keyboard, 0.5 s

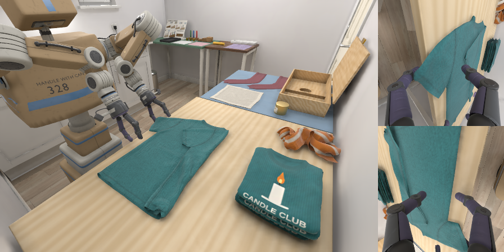R -216 414 526, 44 85 -30, -70 53 48, 59, tips 0 -39 146, 0 37 146. L -133 447 711, 58 71 -40, 58 -70 -41, 85, tips 0 51 146, 0 -50 147. Base. Camera 468, -1 57 82, 100 1 0

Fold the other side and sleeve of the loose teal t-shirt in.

R> w1 L> a4 r13 w2
